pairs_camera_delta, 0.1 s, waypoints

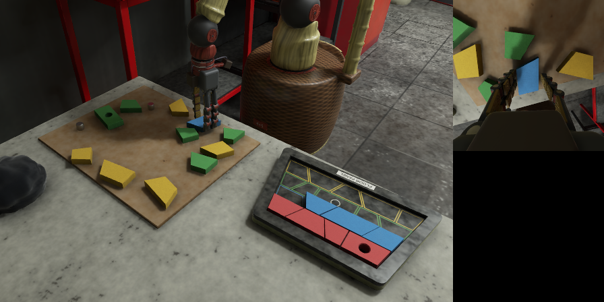R -71 -102 1168, -3 77 64, -58 -53 62, 60. Base. Camera 709, 2 -77 -64

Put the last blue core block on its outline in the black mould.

position x=+0 y=+1 z=+1 rotation rx=-0.1 ry=+0.0 rz=+0.0 | base forward=+0 left=+0 turn_left=+0.0
